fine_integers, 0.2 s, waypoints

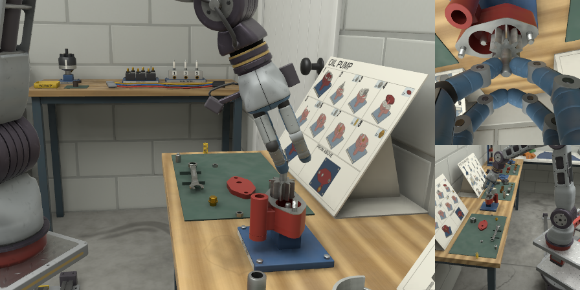R 431 -537 144, 16 -39 -91, 93 37 0, 5, tips 19 -12 146, 18 10 147, -18 5 145, -18 -5 145. Camera -215 -723 343, 87 42 -26, 44 -90 2
43051,-53667,14438,15425,22898,-3472,534,1880,-1162,14648,1842,972,14653,-1842,505,14528,-1842,-528,14509

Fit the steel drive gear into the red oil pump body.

43056,-53665,13966,15435,22895,-3467,0,1865,545,13823,1842,-1445,13328,-1842,-1524,13394,-1842,1491,13384
